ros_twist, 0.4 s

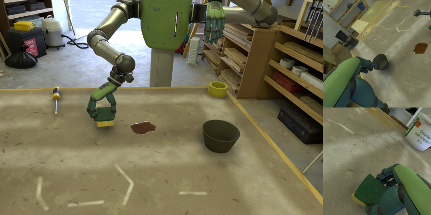R 730 -196 57, 13 6 -99, 46 -89 1, 50, tips 16 10 125, 21 76 126, 4 74 126, -13 71 122, -28 71 109. L 484 195 339, 0 0 -100, -100 0 0, 96, tips 15 12 123, 21 -106 124, 4 -106 125, -13 -107 122, -28 -104 102. Camera 1507 39 585, -86 -1 -51, -5 100 7

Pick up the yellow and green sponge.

right_twist: {linear: {x: -0.097, y: 0.157, z: 0.023}, angular: {x: 0.01, y: 0.00, z: 0.64}}
right_gripper: {position: 0.036}
right_thumb: {thumb_x: 0.000, thumb_y: 0.000, thumb_z: 0.000}
right_index: {index_x: 0.000, index_y: 0.000, index_z: 0.000}
right_middle: {middle_x: 0.000, middle_y: 0.000, middle_z: 0.000}
right_ring: {ring_x: 0.000, ring_y: 0.000, ring_z: 0.000}
right_little: {little_x: 0.000, little_y: 0.000, little_z: 0.000}
left_twist: {linear: {x: 0.000, y: 0.000, z: 0.000}, angular: {x: 0.00, y: 0.00, z: 0.00}}
left_gripper: {position: 0.096}
left_thumb: {thumb_x: 0.000, thumb_y: 0.000, thumb_z: 0.000}
left_index: {index_x: 0.000, index_y: 0.000, index_z: 0.000}
left_middle: {middle_x: 0.000, middle_y: 0.000, middle_z: 0.000}
left_ring: {ring_x: 0.000, ring_y: 0.000, ring_z: 0.000}
left_little: {little_x: 0.000, little_y: 0.000, little_z: 0.000}
